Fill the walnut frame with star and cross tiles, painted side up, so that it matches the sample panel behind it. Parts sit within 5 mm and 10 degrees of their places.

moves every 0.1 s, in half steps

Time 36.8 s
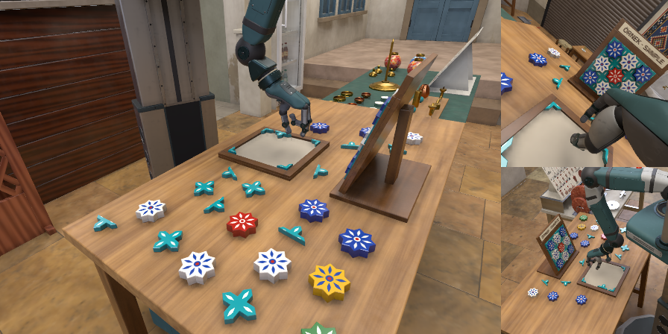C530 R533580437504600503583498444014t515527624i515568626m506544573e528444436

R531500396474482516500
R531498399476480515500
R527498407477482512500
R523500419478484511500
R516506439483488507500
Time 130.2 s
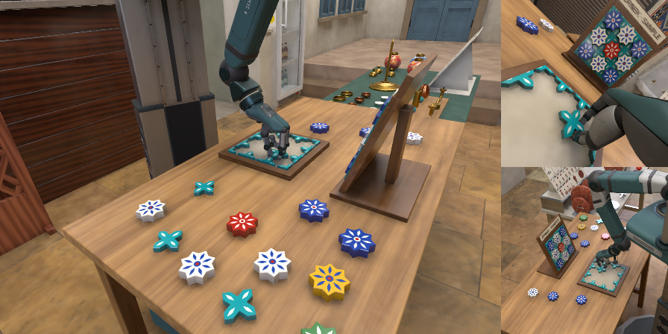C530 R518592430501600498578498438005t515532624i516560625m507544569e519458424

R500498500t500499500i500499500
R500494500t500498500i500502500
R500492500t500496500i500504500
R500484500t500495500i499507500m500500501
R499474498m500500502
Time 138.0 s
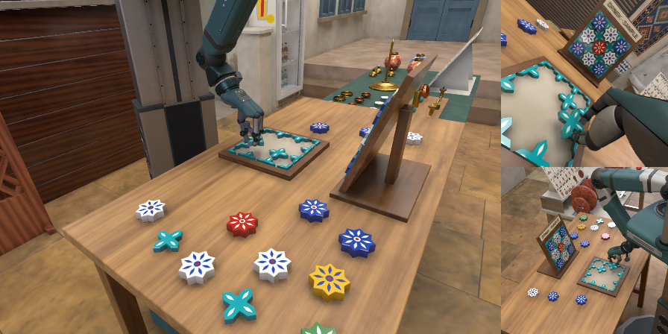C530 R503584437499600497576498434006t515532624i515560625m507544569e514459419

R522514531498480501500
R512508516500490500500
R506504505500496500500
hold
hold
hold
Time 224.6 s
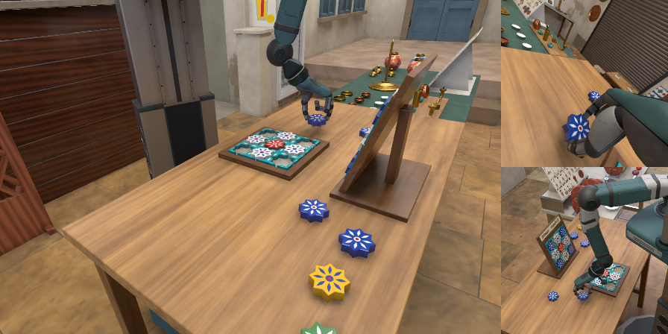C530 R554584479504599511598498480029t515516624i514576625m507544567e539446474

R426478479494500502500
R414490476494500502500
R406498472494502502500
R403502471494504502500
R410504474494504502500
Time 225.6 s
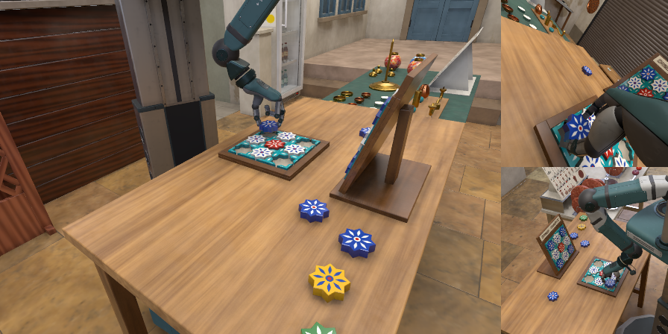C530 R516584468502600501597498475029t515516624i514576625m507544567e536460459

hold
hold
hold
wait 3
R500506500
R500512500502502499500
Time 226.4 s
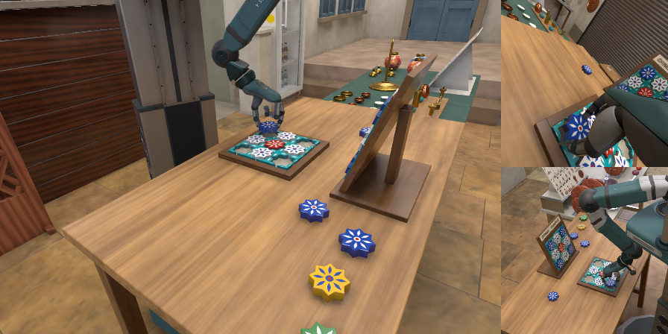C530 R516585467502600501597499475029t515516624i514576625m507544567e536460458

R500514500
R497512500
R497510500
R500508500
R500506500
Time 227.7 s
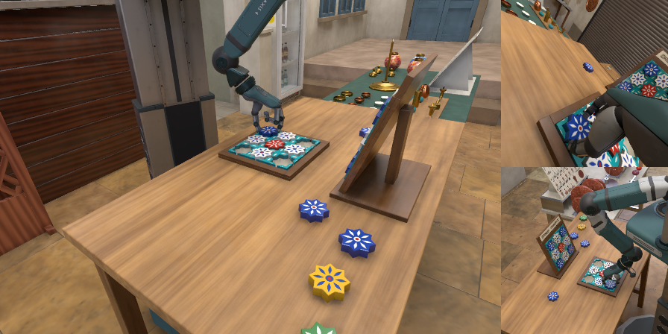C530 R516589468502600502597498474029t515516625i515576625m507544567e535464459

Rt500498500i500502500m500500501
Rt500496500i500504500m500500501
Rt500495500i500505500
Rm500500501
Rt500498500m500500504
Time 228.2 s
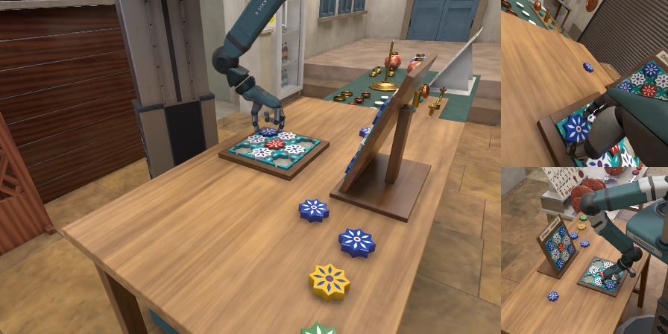C530 R516589468502600502597498474037t515511625i515582625m507544568e535464459

Rm500500505
hold
R500494500m500500503
R500486500
R499478498i501500500
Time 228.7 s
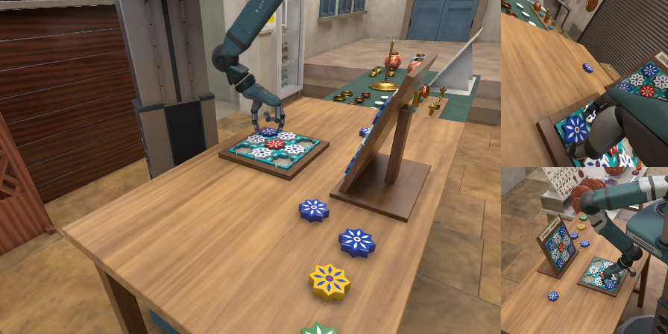C530 R516587468502600502597498474037t515511625i515582625m507544574e536463459

R507470500
R520464500498496501500
R540468501496490501500
R562480500494486502500
R580492499491482501500
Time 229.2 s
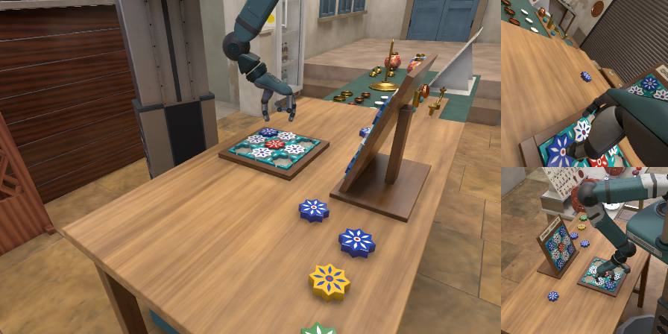C530 R526580467502600499598498482037t515511625i515582626m507544574e537451461

R593498499490478503500
R602500501488478501500
R602498501490480500500
R602498501490480500500
R602498501488480501500
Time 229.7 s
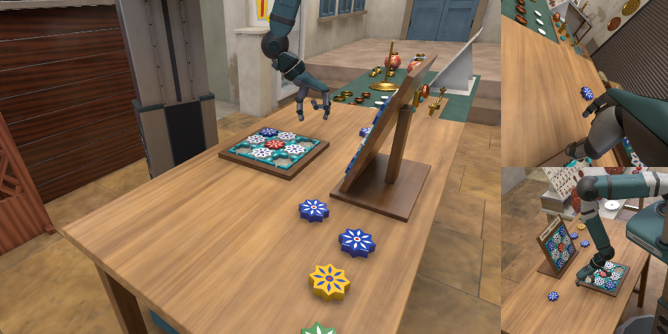C530 R550580467502599490600498499037t515511625i515582626m507544574e538441466

R602498501489482498500
R602500501489482498500
R602500501489482498500
R599498500489484498500
R594498501490486497500
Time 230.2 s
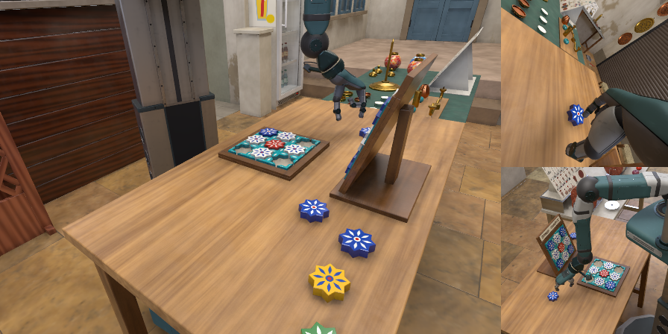C530 R580580466505598479598498517037t515511625i515582626m507544574e538440469

R584500501490486497500
R569500500492488499500
R550498501494492499500
R528498502
hold
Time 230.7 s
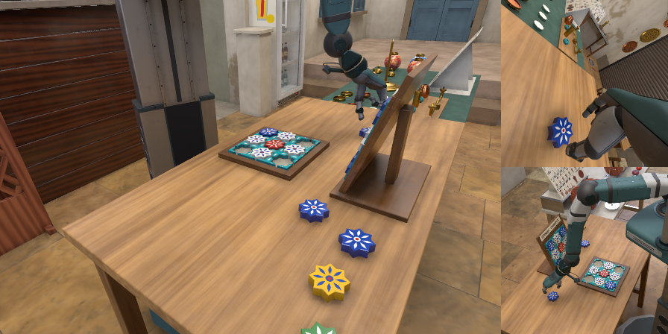C530 R594580466507596475597499525037t515511625i515582626m507544574e539443471

hold
hold
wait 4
R500514500
R500530500
R500540500
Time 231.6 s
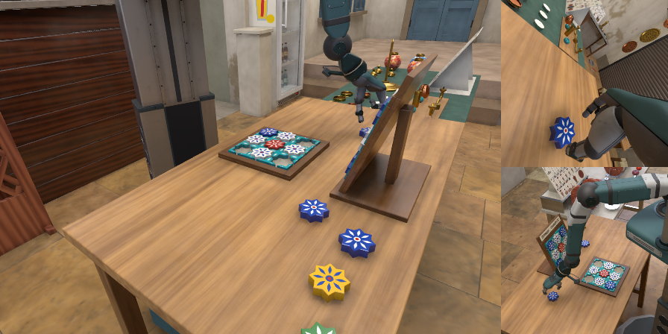C530 R594583466508596475597499525037t515511625i515582626m507544574e539447471

R500542500
R497538500
R497530500
R500518500
R501510502
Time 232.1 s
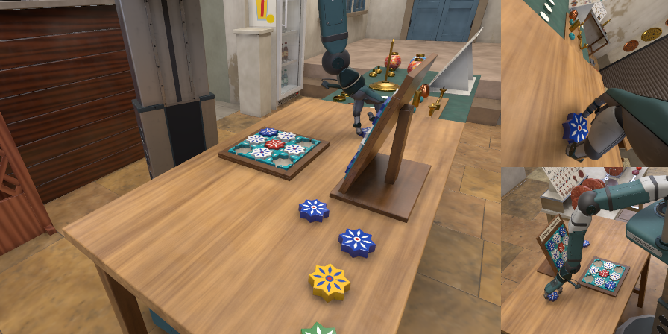C530 R594592466508596475597499525037t515511625i515582626m507544574e538455471

R500504500
hold
hold
hold
Rt501505500i500495500
hold
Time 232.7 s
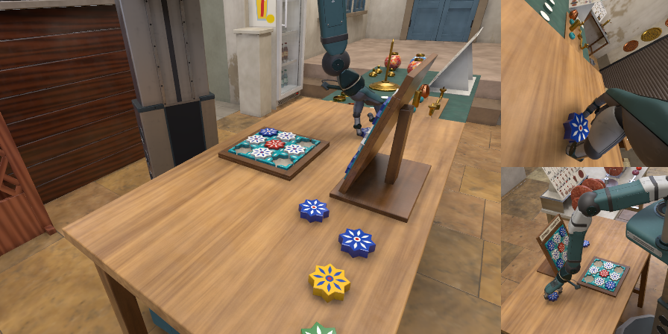C530 R594592466508596475597499525036t515511625i515581626m507544574e538456471

Ri500495500
R500500500t500504500i500495500
Rt500504500i500499500
Rt500501500i500498500
Rt500504499i500495499m500500498
Rm500500497
R500500500502502499500t500506499i500493499
R500498500507508500500m500500497
R500498497514518502500i501495500m500500497
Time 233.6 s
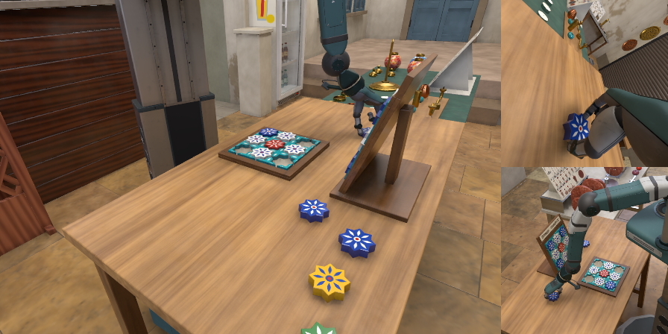C530 R594592466507597476597498522029t515516624i515576625m507544571e538456471

R501498494522530504500m500500497
R503500493528538502500
R501500494530540501500m500500497
R499500496524534500500
R499500496519526499500
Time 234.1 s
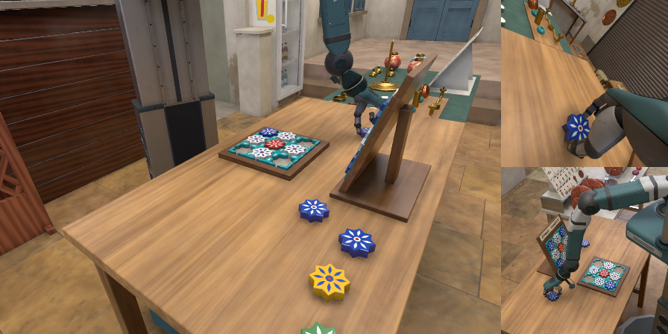C530 R594592466502600497600498494029t515516624i516576626m507544567e538456469

R499492498512516499500
R499478498
R493466497
R481460494498500501500
R463460487
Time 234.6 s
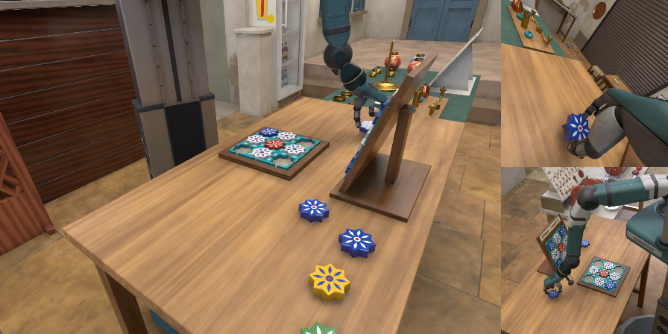C530 R592586466502600503599498484029t515516624i516576626m507544566e538449468

R443466479496500501500
R425478475496500501500
R413490472494502502500
R406498469494504502500
R406500469494504502500
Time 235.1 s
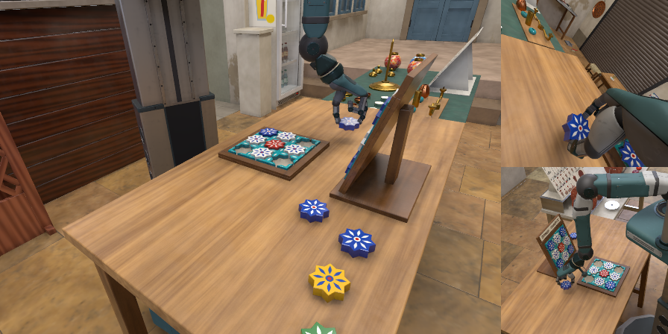C530 R572581459502600499598498482029t515516624i516576626m507544566e537441462

R405502467494504502500t502505500
R403502469494506502500
R409504469494506502500
R417510471494508502500
R434514476
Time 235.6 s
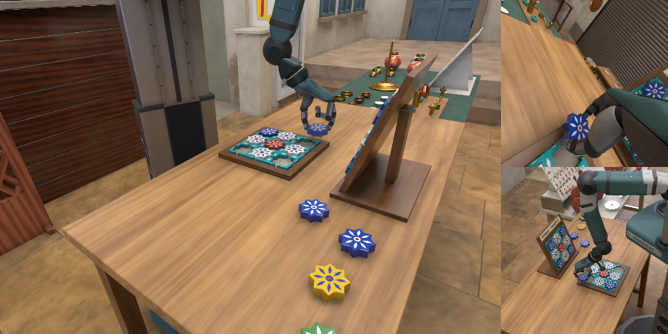C530 R548582451501600493597498477029t516516624i516576626m507544566e535443452

R453516482497506502500
R472512488
hold
hold
Rt499505499
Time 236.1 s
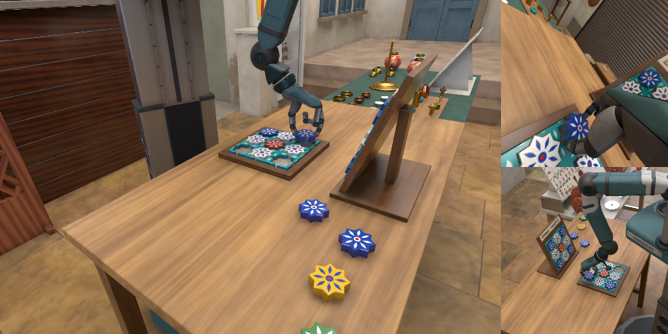C530 R541584448500600492597498475029t516516624i516576626m507544566e534447448

hold
hold
hold
hold
R500506500
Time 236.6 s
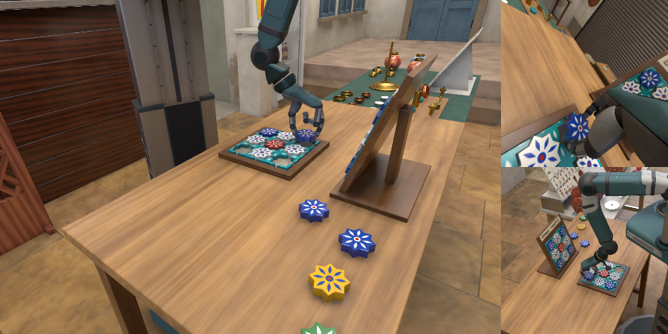C530 R541584448500600492597498475029t515516624i516576626m507544566e534447448

R499512498498498501500
R499514498
R500512500
R500510500
R500508500
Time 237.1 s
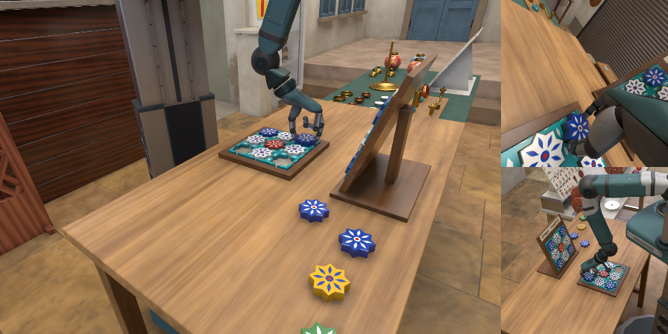C530 R541588448499600491597499476029t515516624i516576626m507544566e534450448

R500506500
R498504501
hold
R500500500
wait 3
Rt500503500i500497500
Rt500499500i500499500
Rt500498500i500502500
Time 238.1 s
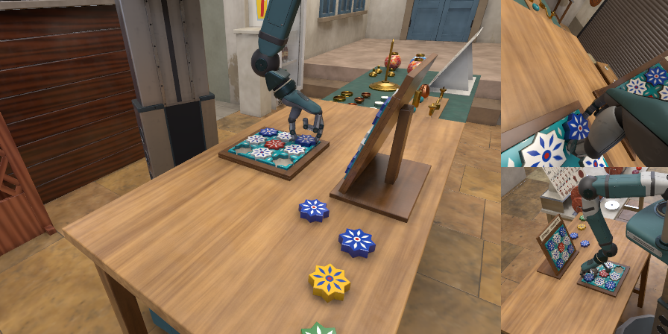C530 R541589448499600491597499476030t515515624i515576626m507544566e534451448

Rt500496500i500504500
Rt500496500i500505500
Rt500497500i500505500m500500502
Rt500499500m500500505
Rm500500506
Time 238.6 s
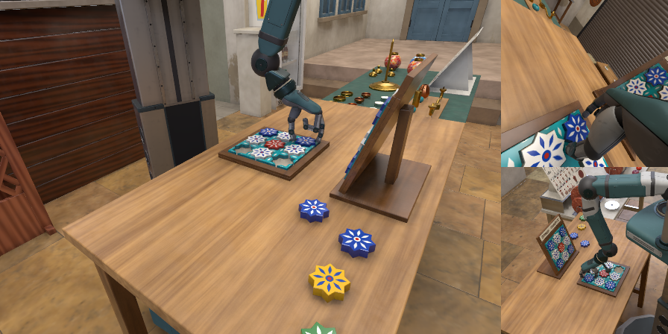C530 R541589448499600491597499476037t515511624i515582626m507544568e534451448

R500498500m500500506
R500494500
R500488500
R500480500
R497470492500502500500
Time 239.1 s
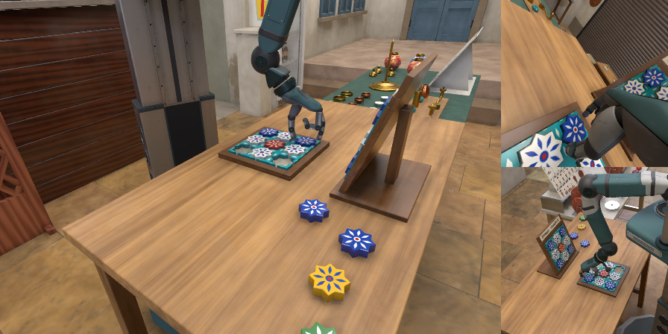C530 R542586448499600491597499476037t515511624i515583626m507544574e534448448

R492462479500506500500
R487468458500514500500
R480482435500520500500
R478492415500526500500
R479498402500528500500
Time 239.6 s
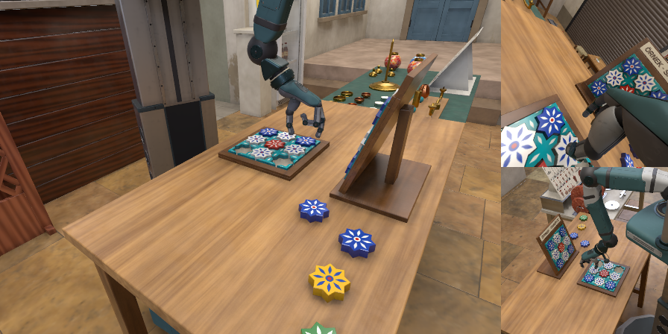C530 R538580438498600492594499465037t515511624i515583626m507544574e528441437

R480500394500528500500
R482500392500528500500
R486498392499526498500
R489498392500524500500
R493500394498520501500
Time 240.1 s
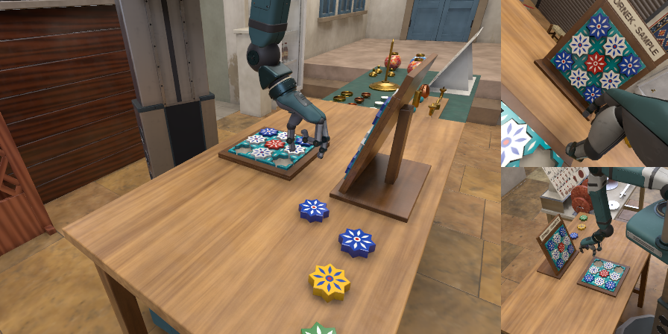C530 R535580408497600493580498440037t515511624i515583626m507544574e516439421

R498500395498518501500
R504498396500516500500
R508498395500514500500
R512498397499512498500
R516500399499512498500
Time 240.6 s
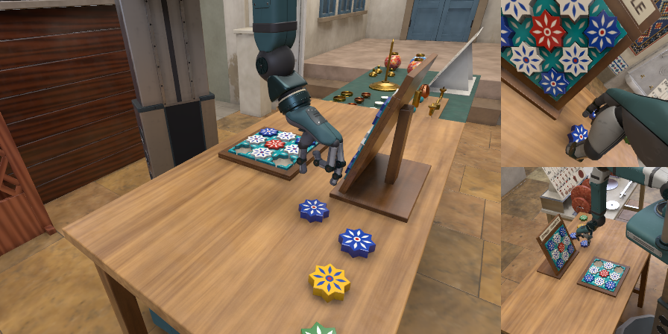C530 R537580380495600493571499430037t515511624i515583626m507544574e507440412

R520500402500510500500
R525498401500508500500
R528498406
R528498416497504500500
R525498432499504498500
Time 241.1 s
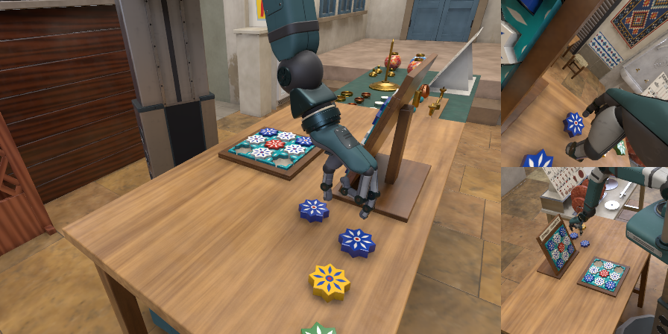C530 R543580358495600494566499425037t515511624i515583626m507544574e503447408

R519498452
R512500472
hold
R499500498
hold
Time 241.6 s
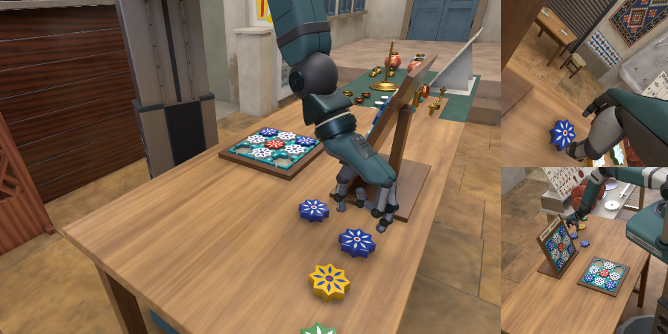C530 R547580349495600494565498424037t515511624i515583626m507544574e502451408

hold
R500500500
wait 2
R501514502
R501530502
R501540502
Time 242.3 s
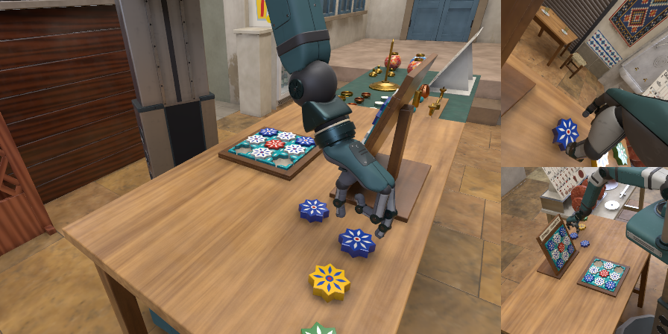C530 R547583349495600494565498424037t515511624i515583626m507544574e502454408

R501542502
R500538500
R500530500
R500520500
R500510500
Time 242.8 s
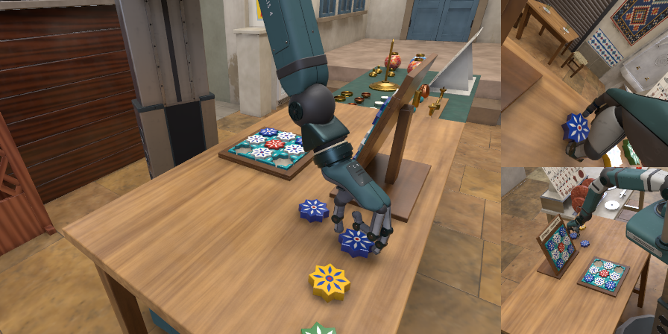C530 R547592349495600494565498424037t515511624i515583626m507544574e502464409

R500504500
hold
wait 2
Rt500505500i500496499
hold
Rt500505500i500496500
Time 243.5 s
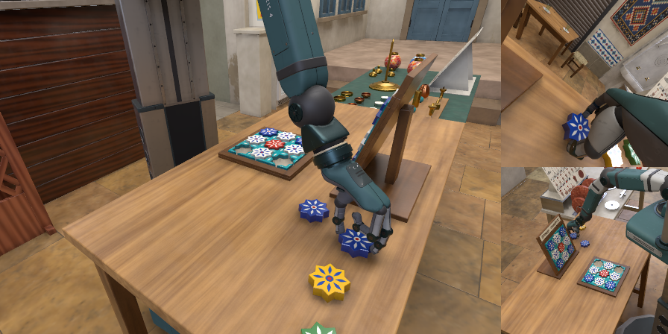C530 R547592349495600493565498424031t515515624i515579625m507544574e502465409

Rt500504500i500495500
Rt500504500
Rt500499500i500499500
Rt500504500i500496500m500500499
Rm500500497
R500500500502504499500t500506499i500495499
R499500498504510495500i500494499m500500497
R496500498507518490500t500506499m500500497
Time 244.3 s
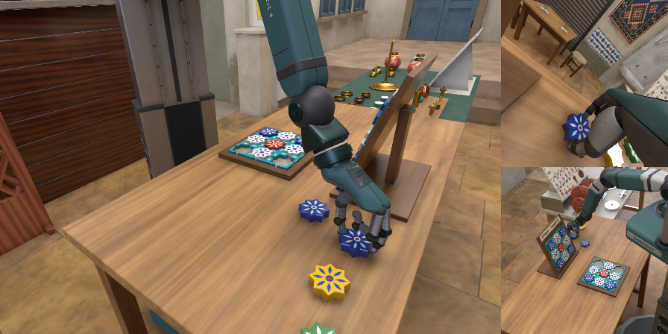C530 R547592349497600495563498422029t515517624i515577625m507544571e501465409

R496500498513528483500m500500497
R496500498515538477500m500500497
R493500497513544471500
R492502499512542469500
R494502499509538471500
